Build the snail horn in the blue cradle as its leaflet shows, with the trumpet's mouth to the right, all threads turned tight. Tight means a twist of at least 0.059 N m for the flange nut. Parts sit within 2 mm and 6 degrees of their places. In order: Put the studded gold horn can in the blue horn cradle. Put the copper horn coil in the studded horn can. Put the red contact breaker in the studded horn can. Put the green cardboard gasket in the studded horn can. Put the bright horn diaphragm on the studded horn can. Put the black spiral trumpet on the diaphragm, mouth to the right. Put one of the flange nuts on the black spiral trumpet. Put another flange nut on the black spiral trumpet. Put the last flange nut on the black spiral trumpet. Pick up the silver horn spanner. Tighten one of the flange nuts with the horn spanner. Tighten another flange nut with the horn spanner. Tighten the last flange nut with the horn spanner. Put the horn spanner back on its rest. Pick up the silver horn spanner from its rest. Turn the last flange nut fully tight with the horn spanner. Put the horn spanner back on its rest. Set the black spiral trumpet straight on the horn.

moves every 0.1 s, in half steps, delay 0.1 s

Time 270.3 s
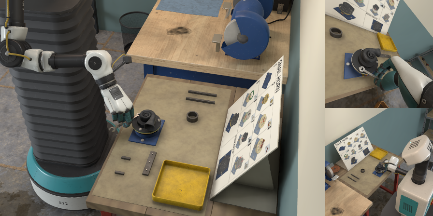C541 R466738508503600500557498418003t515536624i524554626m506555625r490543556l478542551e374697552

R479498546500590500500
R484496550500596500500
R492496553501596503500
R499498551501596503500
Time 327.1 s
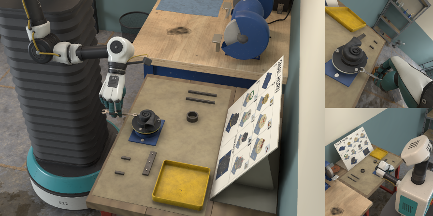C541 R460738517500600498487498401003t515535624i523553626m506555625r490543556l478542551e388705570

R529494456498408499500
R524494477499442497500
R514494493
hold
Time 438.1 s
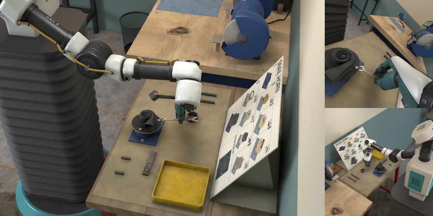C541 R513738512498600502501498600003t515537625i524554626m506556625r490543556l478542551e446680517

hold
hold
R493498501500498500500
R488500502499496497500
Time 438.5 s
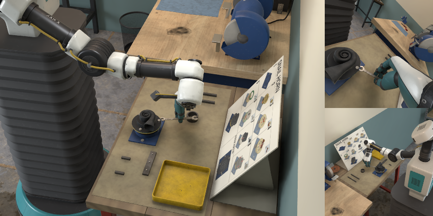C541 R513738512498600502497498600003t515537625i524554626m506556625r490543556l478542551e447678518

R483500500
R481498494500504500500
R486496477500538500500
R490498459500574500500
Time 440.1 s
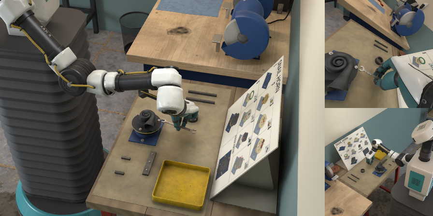C541 R513738503499600502542498591003t515537625i524554626m506555625r490543556l478542551e435691512

R495494556500418500500
R487494542500436500500
R490494524500464500500
hold
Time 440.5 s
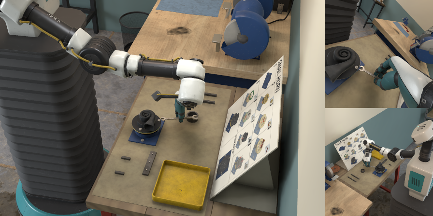C541 R513738514498600502490497599003t515537625i524554626m506555625r490543556l478542551e449676519

hold
hold
R497498503
R495498502498500499500
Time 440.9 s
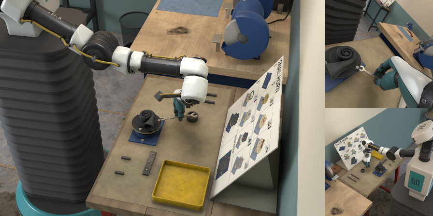C541 R513737514498600502484497599003t515537625i524554626m506555625r490543556l478542551e451674519

R493500501
R488500497
R484500496
R484498491500506500500
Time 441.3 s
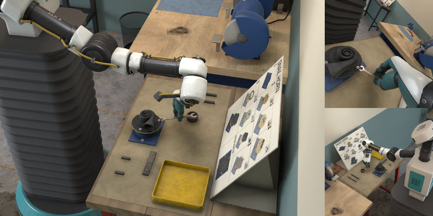C541 R512738514498600502484498599003t515537625i524554626m506555625r490543556l478542551e450676519

R489496480500534500500
R495496464500568500500
R493498454500590500500
R487496452501596498500
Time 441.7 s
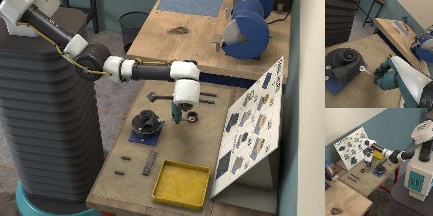C541 R511738510498600501504499600003t515537625i524554626m506555625r490543556l478542551e442685516

R479496455501596498500
R472496456501596498500
R465498464500596500500
R463498468500590500500
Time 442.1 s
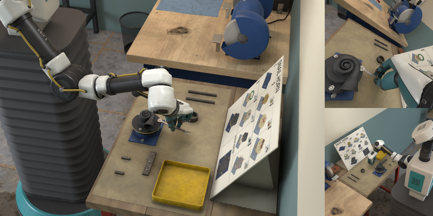C541 R507738500500600502568498574003t515537625i524554626m506555625r490543556l478542551e418702509

R483496478501556498500
R509494484501514498500
R535494505500462500500
R550496527499422502500
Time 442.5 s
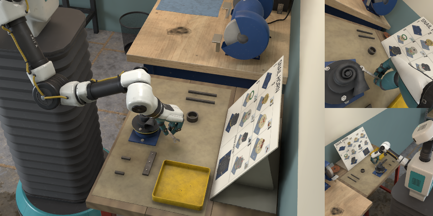C541 R505738495501600502586498551003t515537625i524554626m506555625r490543556l478542551e415703508

R548494547499402502500
R535492557500402500500
R521494560500406500500
R507494557499412497500
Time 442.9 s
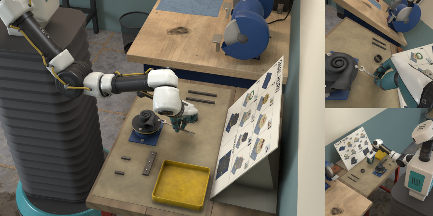C541 R513738502499600502549498587003t515537625i524554626m506555625r490543556l478542551e432693511

R497492555499418497500
R493494538500444500500
R494496519500472500500
hold
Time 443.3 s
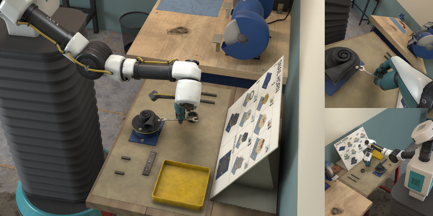C541 R513738512499600502499498600003t515537625i524554626m506555625r490543556l478542551e446680517

hold
hold
R493498501500500500500
R488500502500496500500
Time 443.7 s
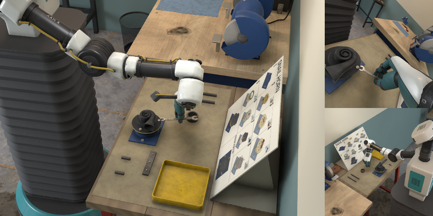C541 R513738512499600502496498600003t515537625i524554626m506555625r490543556l478542551e447679518

R483500500
R483498495500504500500
R487496478500538500500
R490498459500574500500
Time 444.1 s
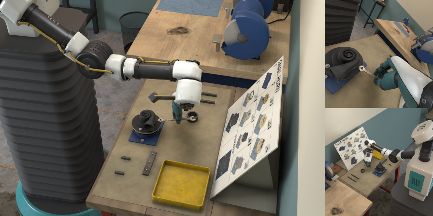C541 R511738511499600502497498600003t515537625i524554626m506555625r490543556l478542551e443684516

R486496449500598500500t500512495
R479496451500602500500
R470496456500604500500
R467496463500598500500
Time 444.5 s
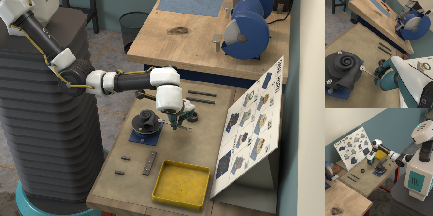C541 R509738503500600502547499588003t515537624i524554626m506555625r490543556l478542551e429696511

R483496472501562498500
R508494486501518498500
R532494506500464500500
R542496530499428502500
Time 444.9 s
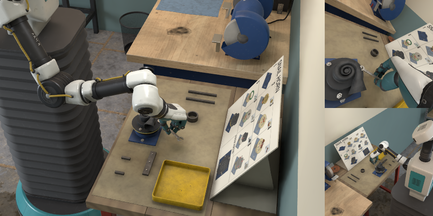C541 R506738497501600502580498560003t515537624i524554626m506555625r490543556l478542551e416703508

R541494549500408500500
R529494557500408500500
R517492561498412499500
R505492558498416499500
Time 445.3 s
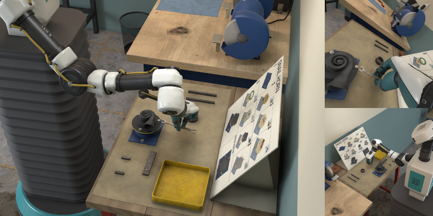C541 R513738503499600502540498592003t514537624i523554626m506555625r490543556l478542551e435690512

R495494556500418500500t502512496
R489494543500432500500
R490494526500460500500
hold
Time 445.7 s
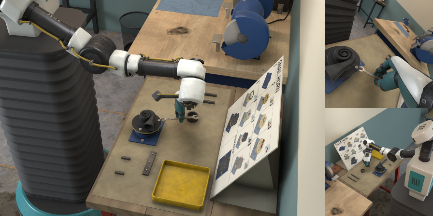C541 R513738513498600502489498599003t514537624i523554626m506555625r490543556l478542551e450675519

hold
R497496501
hold
hold
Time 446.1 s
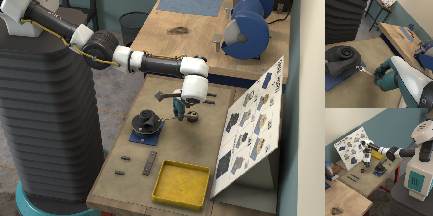C541 R513738514498600502483498598003t514537624i523554626m506555625r490543556l478542551e451673520

R499496504501508498500
R499496502503514499500
R498498499503514499500
R497496501
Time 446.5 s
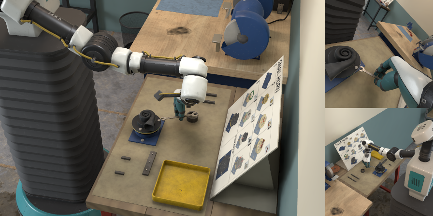C541 R513738514499600503488497599003t514537624i523554626m506555625r490543556l478542551e449676519

hold
hold
hold
hold
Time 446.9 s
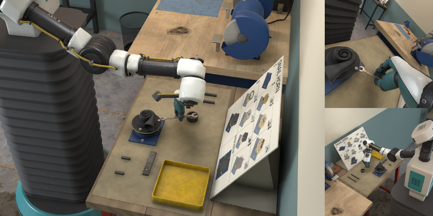C541 R513738514499600503490497599003t514537624i523554626m506555625r490543556l478542551e448677519

R492498499t503512497m500494497
R487500495500502500500
R481502493
R482498491501508498500
R487498480500534500500
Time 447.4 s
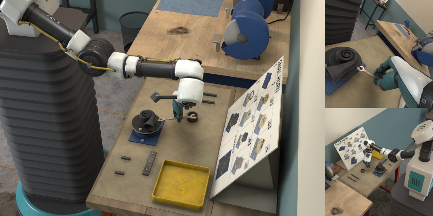C541 R512738513499600503491497600003t515536625i523554626m507555625r490543556l478542551e447680518

R493496465500566500500
R492498456500586500500
R486496454500592500500
R479496457500592500500
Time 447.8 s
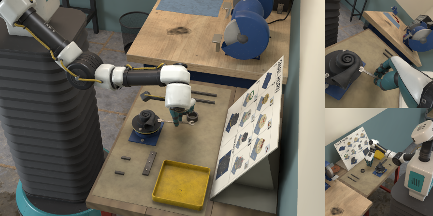C541 R510738507500600503525497597003t515536625i523554626m507555625r490543556l478542551e435691513

R473496461501594498500
R466498467501594498500
R466496471501588498500
R483496478500554500500
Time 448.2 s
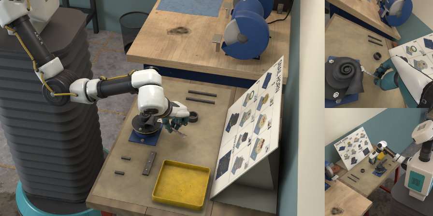C541 R506738499502600502576497565003t515536625i523554626m507555625r490543556l478542551e416703509

R509494484500514500500
R536494506498460499500
R552496527498420499500
R549494550500398500500
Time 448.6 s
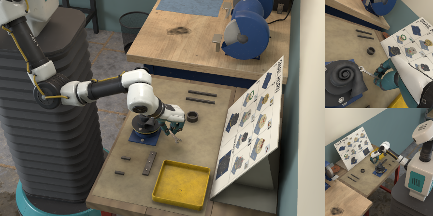C541 R506738496502600502585497553003t515536625i523554626m507555625r490543556l478542551e413704509

R536494560500396500500
R521492565500400500500
R506494561498408499500
R495492550500422500500
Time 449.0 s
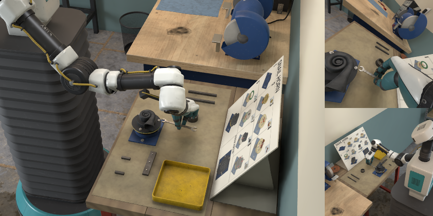C541 R514738506500600503535497594003t515536625i523554626m507555625r490543556l478542551e436690513

R492494531500452500500
hold
R497498503500496500500
hold
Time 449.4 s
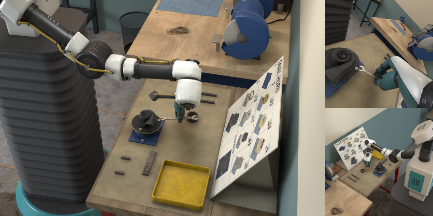C541 R513738512499600503500497600003t515536625i523554626m507555625r490543556l478542551e446681517

hold
hold
R498496506496498500500
R498496506495494502500
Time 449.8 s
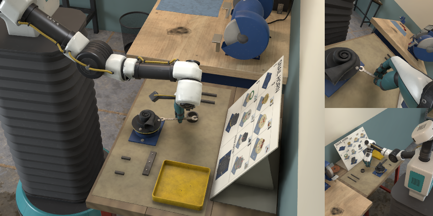C541 R513738512499600504499496600003t515536625i523554626m507555625r490543556l478542551e446680517

R494498504495494502500
R489498500
R484500498
R481498493500506500500t501513496i499494498m499495498
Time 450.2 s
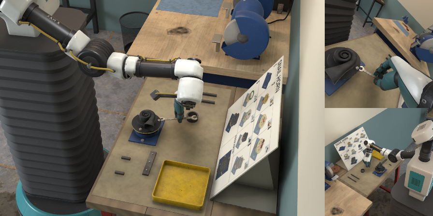C541 R512738512498600501496499600003t515536625i523554626m507555625r490543556l478542551e446681518

R486498477500538500500
R488498461500574500500
R486498449500596500500
R479496451501602498500
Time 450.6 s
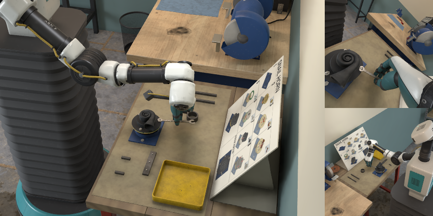C541 R510738507498600501526500597003t515537625i524554626m506555625r490543556l478542551e434692513

R470498456501602498500
R467496463501596498500
R485494472503562499500
R510492485500518500500
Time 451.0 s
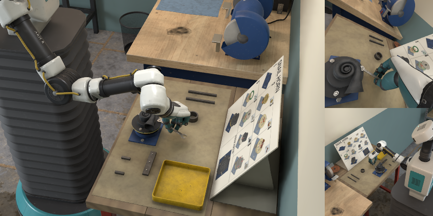C541 R506738499499600502574499567003t515537625i524554626m506555625r490543556l478542551e418702509

R533494509500464500500
R545496533497424501500
R540496551500404500500
R528494559500404500500
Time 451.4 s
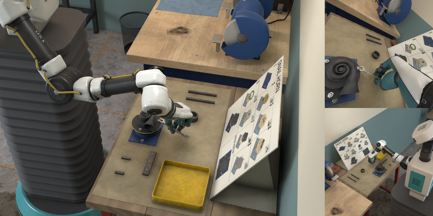C541 R510738499499600502566499575003t515537625i524554626m506555625r490543556l478542551e425698510

R514494562500408500500
R501492561498412499500
R491492555500416500500
R488494540500440500500
